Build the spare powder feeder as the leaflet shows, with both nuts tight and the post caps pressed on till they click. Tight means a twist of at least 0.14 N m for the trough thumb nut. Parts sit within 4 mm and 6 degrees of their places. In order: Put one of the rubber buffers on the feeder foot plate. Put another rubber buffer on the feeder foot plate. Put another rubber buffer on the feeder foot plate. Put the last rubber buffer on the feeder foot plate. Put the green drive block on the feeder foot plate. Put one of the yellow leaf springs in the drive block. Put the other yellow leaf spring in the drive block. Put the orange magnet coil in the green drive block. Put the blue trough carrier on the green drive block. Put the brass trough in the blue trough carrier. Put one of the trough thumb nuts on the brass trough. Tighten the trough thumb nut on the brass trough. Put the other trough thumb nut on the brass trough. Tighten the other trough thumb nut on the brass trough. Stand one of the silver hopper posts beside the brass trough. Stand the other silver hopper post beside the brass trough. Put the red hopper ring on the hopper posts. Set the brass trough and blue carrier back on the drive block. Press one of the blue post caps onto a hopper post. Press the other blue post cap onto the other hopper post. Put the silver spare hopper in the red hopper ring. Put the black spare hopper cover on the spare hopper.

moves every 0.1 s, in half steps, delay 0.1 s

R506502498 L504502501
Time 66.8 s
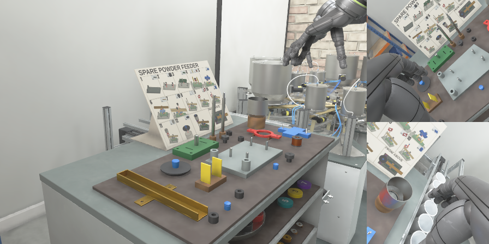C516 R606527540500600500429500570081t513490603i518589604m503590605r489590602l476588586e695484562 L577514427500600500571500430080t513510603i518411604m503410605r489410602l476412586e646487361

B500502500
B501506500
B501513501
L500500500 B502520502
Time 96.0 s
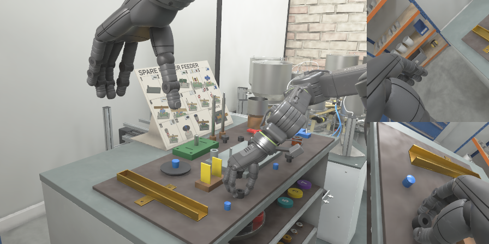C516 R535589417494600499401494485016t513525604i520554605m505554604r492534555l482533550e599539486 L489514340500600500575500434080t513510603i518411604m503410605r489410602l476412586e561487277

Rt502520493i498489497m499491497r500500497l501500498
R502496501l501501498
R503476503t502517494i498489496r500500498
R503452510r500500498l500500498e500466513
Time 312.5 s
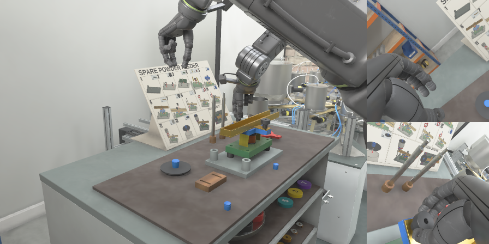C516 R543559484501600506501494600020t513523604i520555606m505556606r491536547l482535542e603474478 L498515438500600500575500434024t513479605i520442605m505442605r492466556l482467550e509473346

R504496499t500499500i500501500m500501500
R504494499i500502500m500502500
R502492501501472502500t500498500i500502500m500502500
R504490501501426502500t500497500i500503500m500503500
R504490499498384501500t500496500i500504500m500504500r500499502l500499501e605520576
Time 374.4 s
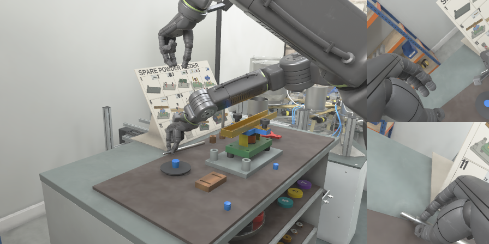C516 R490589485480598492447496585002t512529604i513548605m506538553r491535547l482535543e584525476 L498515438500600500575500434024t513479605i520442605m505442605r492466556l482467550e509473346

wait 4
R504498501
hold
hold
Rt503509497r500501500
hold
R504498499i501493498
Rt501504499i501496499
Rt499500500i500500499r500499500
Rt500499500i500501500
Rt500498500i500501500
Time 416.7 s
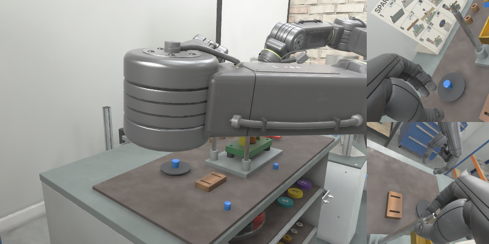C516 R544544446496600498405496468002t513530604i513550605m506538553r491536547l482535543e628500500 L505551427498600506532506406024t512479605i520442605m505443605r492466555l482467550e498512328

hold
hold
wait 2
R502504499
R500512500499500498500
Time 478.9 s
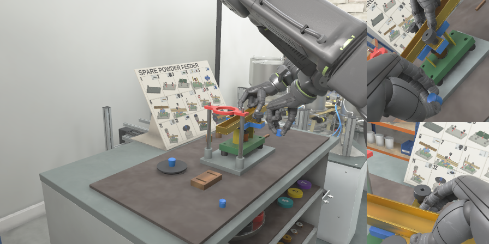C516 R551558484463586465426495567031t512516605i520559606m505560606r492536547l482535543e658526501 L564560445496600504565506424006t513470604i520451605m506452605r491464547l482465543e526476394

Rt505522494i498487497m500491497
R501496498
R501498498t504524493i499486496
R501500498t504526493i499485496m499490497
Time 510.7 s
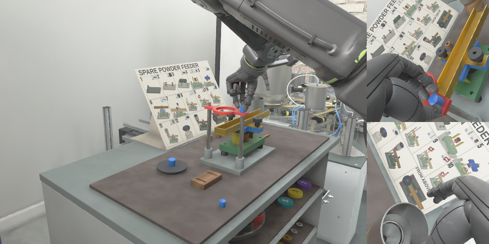C516 R573552560500600500402500519081t513489603i520589604m505589605r492534556l482533550e646515503 L540541450498600506532506406021t512477604i521443605m504443605r491465549l481466544e510474364

L484468451499530498500t501502500r500501504l500500503
L476508432499542498500r500500504l500500503
L472540425501548498500l500500502
L469562424500550500500
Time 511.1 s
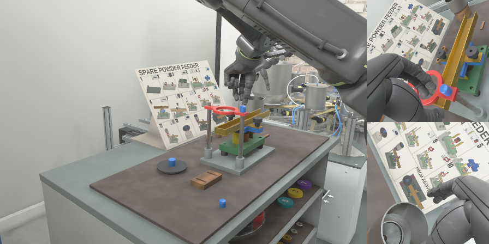C516 R573552560500600500402500519081t513489603i520589604m505589605r492534556l482533550e646515503 L537539443499600506517506402025t513479604i520442605m505442605r492466553l481466548e508475354

L471570423500552500500r500500502e470566413
L471572423500552500500l500500501e480564416
L473572422500552500500e484568417
L473574422500550500500e487582418
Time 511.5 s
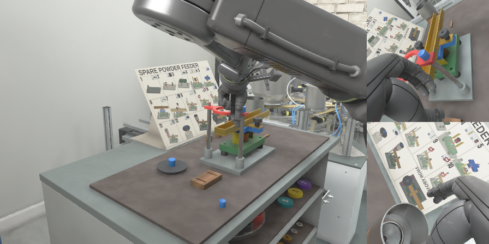C516 R573552560500600500402500519081t513489603i520589604m505589605r492534556l482533550e646515503 L532550430501600506488506401025t513480604i520442605m505442605r492466555l482467549e502486339

L471574423500550500500e491592426
L471574423500552500500e498584428
L471572423500552500500l501501500
L472572425500552500500
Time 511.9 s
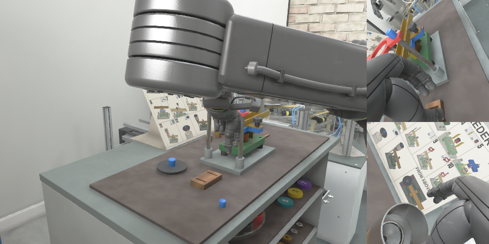C516 R573552560500600500402500519081t513489603i520589604m505589605r492534556l482533550e646515503 L527564417503600506457507410025t513480604i520442605m505442605r492466556l482467550e501503323

L475570428500550500500
L479566442500540500500
R501498498 L486558458500528500500
L493540477
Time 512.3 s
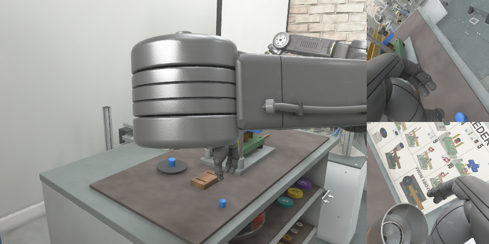C516 R573552560500600500402500519081t513489603i520589604m505589605r492534556l482533550e646515503 L523575407505600505437507422025t513480604i520442605m505442605r492466556l482467550e502511317

hold
L499506496499502502500
hold
hold
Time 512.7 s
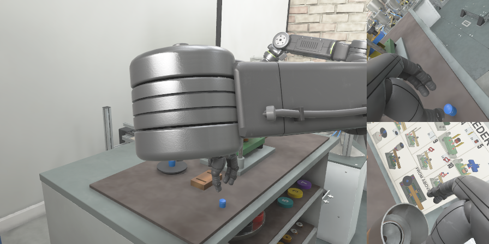C516 R573552560500600500402500519081t513489603i520589604m505589605r492534556l482533550e646515503 L523577405504600505435506424025t513480604i520442605m505442605r492466556l482467550e502512317

hold
hold
hold
L502500499
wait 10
L502514499
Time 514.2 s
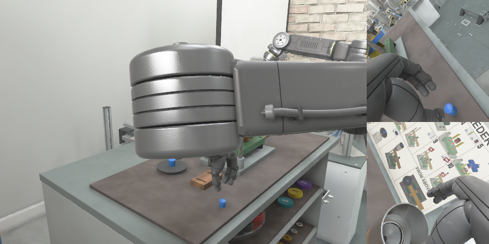C516 R573552560500600500402500519081t513489603i520589604m505589605r492534556l482533550e646515503 L523577406504600504435506424025t513480604i520442605m505442605r492466556l482467550e502512317

L502528499
L500542500
L500546500
L500544500e492508517
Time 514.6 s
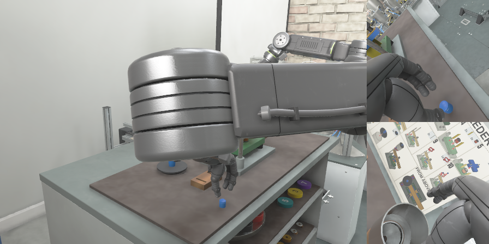C516 R573552560500600500402500519081t513489603i520589604m505589605r492534556l482533550e646515503 L523582406504600504435506424025t513480604i520442605m505442605r492466556l482467550e501513319

L501536498
L501524498
hold
L501504498
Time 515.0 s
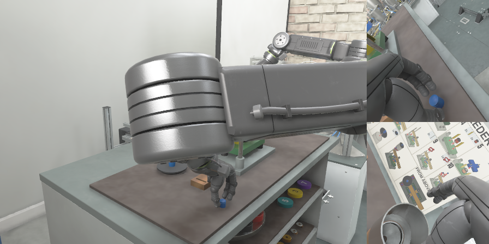C516 R573552560500600500402500519081t513489603i520589604m505589605r492534556l482533550e646515503 L523588406504600504435506424025t513480604i520442605m505442605r492466556l482467550e500514321

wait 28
Lt500499500i500501500m500501500
L501500498t500495500i500504500m500505500
L501502498i500504500
Lt500496500i500505500m500505500
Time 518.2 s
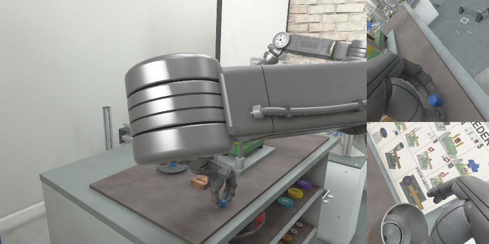C516 R573552560500600500402500519081t513489603i520589604m505589605r492534556l482533550e646515503 L523588406504600504435506424018t513476604i520445605m505446605r492466556l482467550e500515321

Lt500496500i500505500m500505500
Lt500496500i500505500m500505500
Lt500496500i500505500m500505500
L501494498t500501500i500505500m500505500
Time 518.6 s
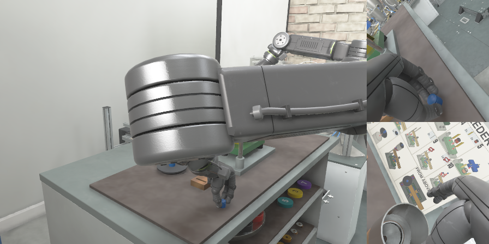C516 R573552560500600500402500519081t513489603i520589604m505589605r492534556l482533550e646515503 L523588406504600504435506424010t513473605i520450605m505450605r492466556l482467550e500515321

L501472498t500496499i500502499m500502499
L500444500t501487496i499504498m499504497r500500498l500500499
L500406500t502479492i498506497m499507496l500500498
L501380504t502479492i498509497m499509496r500500497l501500498e510464478
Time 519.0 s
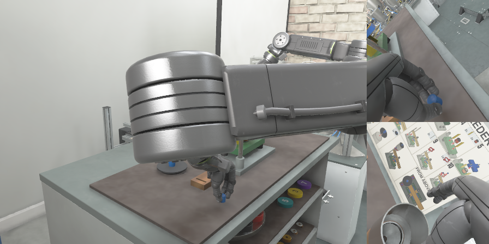C516 R573552560500600500402500519081t513489603i520589604m505589605r492534556l482533550e646515503 L522581406504600505435506424006t513471604i520451605m505452605r492466554l482467549e501513319

L500366515i498510496l501500498e507456494
L499364534500498500500i498511496m500510495r500500498l501499498e498450515
L494372558499496498500t501483493r500500498l500500498e489446543
L492384581499492498500m500509495r500500498l500500498e483442572
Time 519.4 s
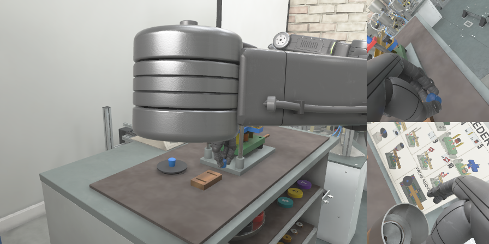C516 R573552560500600500402500519081t513489603i520589604m505589605r492534556l482533550e646515503 L522560410503600505436506424005t514470604i520451605m505452605r492466552l483467546e502505319

L490400603499490498500e482442595
L490412615500490500500t500482493r500500498l500499498e484444611
L490420622502490501500e490450617
L490426624502490501500e497454620
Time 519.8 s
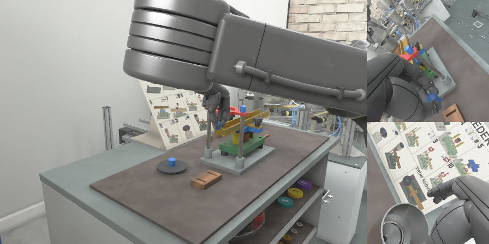C516 R573552560500600500402500519081t513489603i520589604m505589605r492534556l482533550e646515503 L520545428504600504440505420005t514470604i519451605m504453605r492466549l482466544e499496335

L491436626502488501500r500499498l500499499e504460620
L493448627502488501500e511468622
L497464626502488501500e515478623
L500480623502490499500e520488619
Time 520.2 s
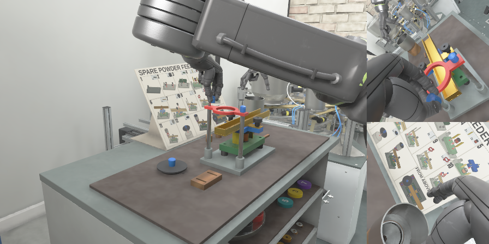C516 R573552560500600500402500519081t513489603i520589604m505589605r492534556l482533550e646515503 L519535449503600504445505417005t513470604i519451605m504452605r492466548l482465543e500490355

L503498612502492499500
L505514594502492501500
L504522563t499482493r500499499
L503526532
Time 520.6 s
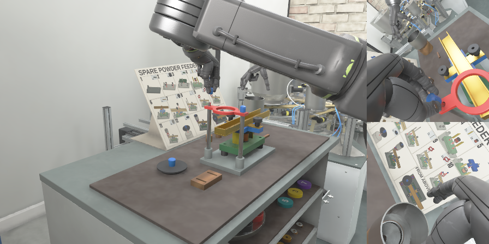C516 R573552560500600500402500519081t513489603i520589604m505589605r492534556l482533550e646515503 L519535464504600504448505415005t513470604i519451605m504452605r492466548l482465543e503490368

L501520510
hold
L499506496
hold
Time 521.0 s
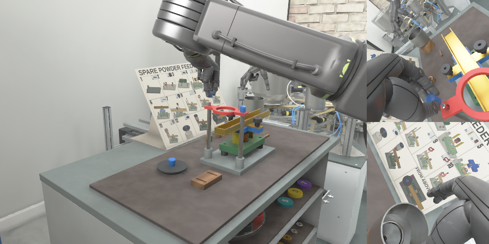C516 R573552560500600500402500519081t513489603i520589604m505589605r492534556l482533550e646515503 L519538467503600505449506414005t512470604i519452605m504452605r492465547l482465543e504491372

hold
hold
hold
hold
hold
L501498496
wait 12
L501504496t502482493r499499500
L501508496
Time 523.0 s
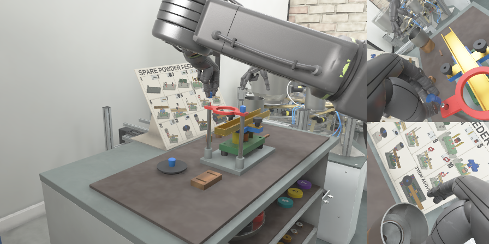C516 R573552560500600500402500519081t513489603i520589604m505589605r492534556l482533550e646515503 L519539467503600505449506414005t512470604i519452605m504452605r492465547l482465543e504492372

L501510496
L499510496
L499508496
L501508496
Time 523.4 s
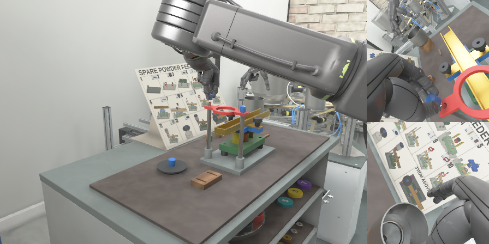C516 R573552560500600500402500519081t513489603i520589604m505589605r492534556l482533550e646515503 L519541467503600505449506414005t512470604i519452605m504452605r491464547l482465543e503492372

L501506496
L501508498
L501508498
L501508498
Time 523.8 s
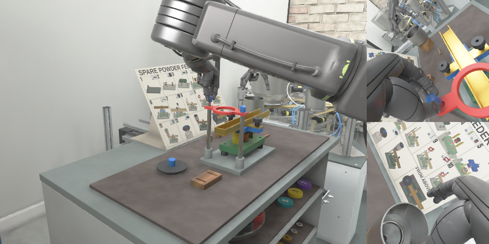C516 R573552560500600500402500519081t513489603i520589604m505589605r492534556l482533550e646515503 L519542467503600505449506414005t512470604i519452605m504452605r491464547l482465543e503493372

hold
hold
hold
hold
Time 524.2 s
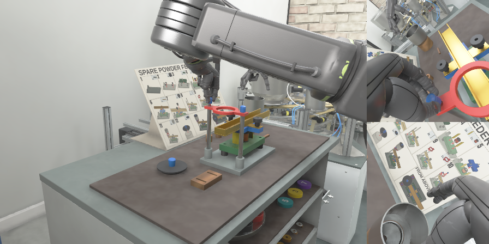C516 R573552560500600500402500519081t513489603i520589604m505589605r492534556l482533550e646515503 L519543467503600505449506414005t512470604i519452605m504452605r491464547l482465543e503493372

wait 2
L501504496
L501508496
L501512496
L499512496
L499510498
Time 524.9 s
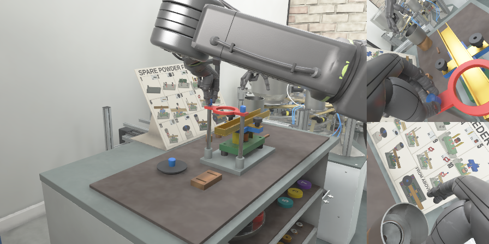C516 R573552560500600500402500519081t513489603i520589604m505589605r492534556l482533550e646515503 L519544467503600505449506414005t512470604i519452605m504452605r491464547l482465543e503494372

hold
L501506498
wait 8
L499502496
L499498496
L499494496t501482493i498511496m500508497e503494503
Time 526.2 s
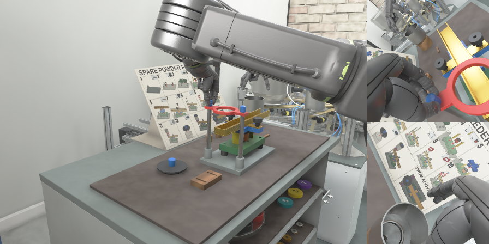C516 R573552560500600500402500519081t513489603i520589604m505589605r492534556l482533550e646515503 L519545467503600505449506414005t512470604i519452605m504452605r491464547l482465543e503495372

L501490498
hold
hold
hold
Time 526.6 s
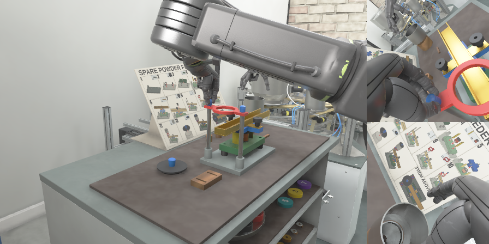C516 R573552560500600500402500519081t513489603i520589604m505589605r492534556l482533550e646515503 L519544467503600505449506414005t512470604i519452605m504452605r491464547l482465543e503493372

hold
hold
Lm501509495
hold
L501498496
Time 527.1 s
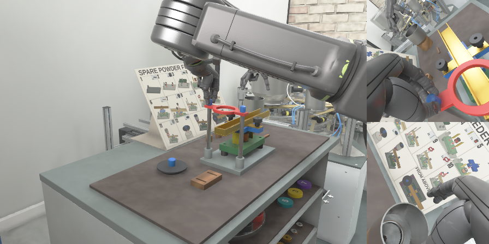C516 R573552560500600500402500519081t513489603i520589604m505589605r492534556l482533550e646515503 L519544467503600505449506414006t512470604i519452605m506452605r491464547l482465543e503493372

L501502496
L501504496
L501506496
L501506496
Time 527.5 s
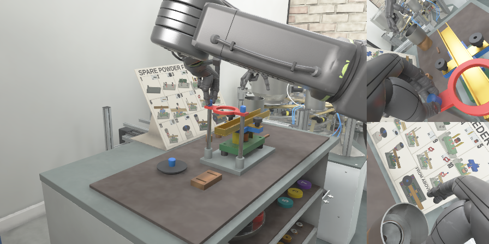C516 R573552560500600500402500519081t513489603i520589604m505589605r492534556l482533550e646515503 L519545467503600505449506414006t512471604i519452605m506452605r491464547l482465543e503494372

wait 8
Lt503481492
hold
R499504496 Lt502488496i499506497m499506497
R499518496 L499500496t500498500i500501500m500501500
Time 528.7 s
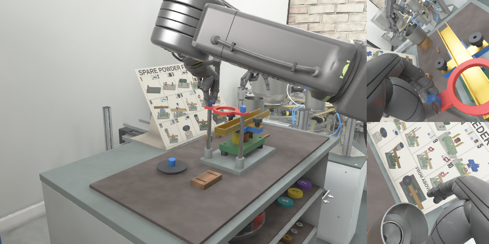C516 R573552560500600500402500519081t513489603i520589604m505589605r492534556l482533550e646515503 L519545467503600506449506414006t512471604i519452605m506452605r491464547l482465543e503494372

R496532495 Lt500501500i500499500m500499500
R496542495 Lt500501500i500498500m500498500
R498546494 Lt500502500i499498500m500498500
R498540494 Lt500502500i499498500m500497500
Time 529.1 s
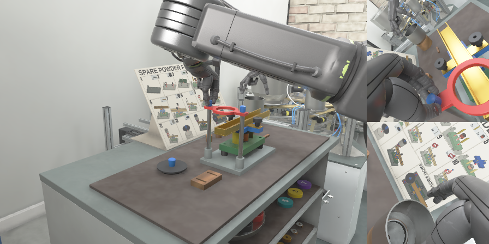C516 R572558560500600500402500519081t513489603i520589604m505589605r492534556l482533550e646517503 L519545467503600505449506414010t512473604i520450605m506450605r491464547l482465543e503494372

R501532496 L501494498t500507500i500492500m500492500r500501502l500500501
R501518496 L501484498t500506500r500502503l500501503
L501474498t501504500i501495500m500496500r500502505l501502503
L501470496m499499500l501501504
